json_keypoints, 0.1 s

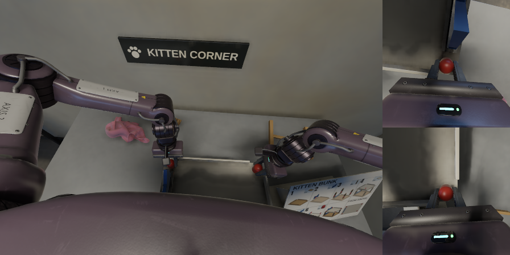R 336 -249 247, -1 21 -98, 100 7 1, 32. L 323 112 247, -24 -3 -97, -10 99 0, 32. Base. Camera 118 5 881, 52 5 -85, 10 -100 0
{"right": {"points": [337.1, -274.1, 364.4, 309.9, -250.9, 246.9, 362.0, -247.1, 247.2]}, "left": {"points": [352.5, 115.4, 363.6, 320.6, 137.9, 247.2, 326.0, 86.2, 247.3]}, "base": [0.0, 0.0, 0.000]}

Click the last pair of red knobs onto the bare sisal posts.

{"right": {"points": [337.5, -273.5, 358.4, 325.5, -250.1, 240.8, 346.6, -248.7, 240.8]}, "left": {"points": [351.4, 116.6, 356.7, 321.2, 123.8, 240.4, 323.2, 103.9, 240.3]}}
